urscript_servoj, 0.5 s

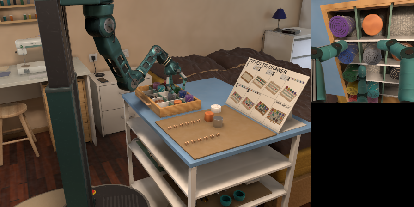R joints -45 20 100 -45 -91 -130, 468 242 114, 20 -7 -98, -93 31 -21, 65, tips 0 -40 152, 35 20 153, -36 21 152. Torso joints 660. Base. Camera 134 -1371 724, 12 91 -39, 99 -14 -3
servoj([-0.7914, 0.3528, 1.7531, -0.7879, -1.5866, -2.2603])
rq_move(143)
set_thumb([0.000, -0.040, 0.152])
set_index([0.035, 0.020, 0.153])
set_middle([-0.036, 0.021, 0.152])
set_torso([0.660])
set_base([0.000, 0.000, 0.0000])

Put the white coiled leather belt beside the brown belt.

servoj([-0.4331, 0.4578, 1.5600, -0.4688, -1.2001, -2.6054])
set_thumb([0.000, -0.040, 0.153])
set_index([0.036, 0.021, 0.153])
set_base([0.000, 0.000, -0.0002])
